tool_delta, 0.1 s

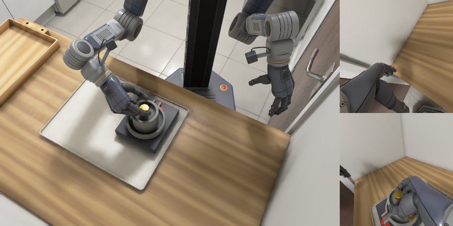R -70 714 445, 72 68 14, 19 0 -98, 21, tips 17 24 124, 16 78 126, 7 43 75, -10 40 66, -22 39 59. L 294 721 473, -18 97 16, -51 -23 83, 96, tips 15 11 123, 21 -104 125, 4 -104 126, -13 -105 122, -28 -103 103. Base. Camera 834, 1 87 50, 100 -1 0

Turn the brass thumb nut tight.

R480525479499500501497t499499500i499492499m500501500r500500500l500500500 L503502500500500500500t500499501i500500500m500500500r500500500l500500500 B500500499
